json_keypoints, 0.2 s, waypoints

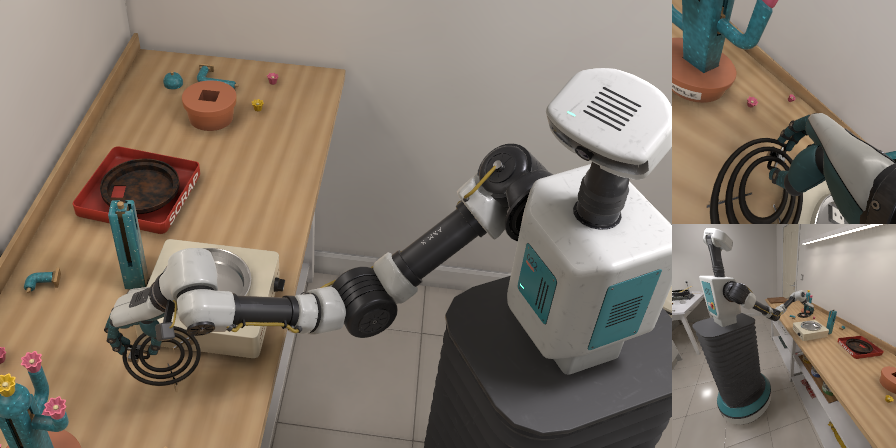R 674 -277 109, 3 -2 -100, 88 -48 4, 36, tips 16 20 124, 24 72 125, 5 72 125, -10 42 56, -22 42 51. Base. Camera 709 669 1282, -28 -66 -70, -93 37 3
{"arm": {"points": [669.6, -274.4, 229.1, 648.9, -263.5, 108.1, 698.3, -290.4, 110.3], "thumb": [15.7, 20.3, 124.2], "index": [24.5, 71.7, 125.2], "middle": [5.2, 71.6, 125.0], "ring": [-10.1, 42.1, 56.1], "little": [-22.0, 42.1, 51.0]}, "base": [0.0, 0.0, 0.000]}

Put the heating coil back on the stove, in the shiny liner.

{"arm": {"points": [645.4, -309.6, 258.0, 629.7, -301.7, 137.5, 665.9, -321.9, 138.6], "thumb": [21.7, 69.7, 101.0], "index": [20.8, 44.9, 116.1], "middle": [5.2, 46.7, 114.0], "ring": [-10.6, 41.7, 56.7], "little": [-21.5, 41.7, 51.3]}, "base": [0.0, -0.1, 0.000]}
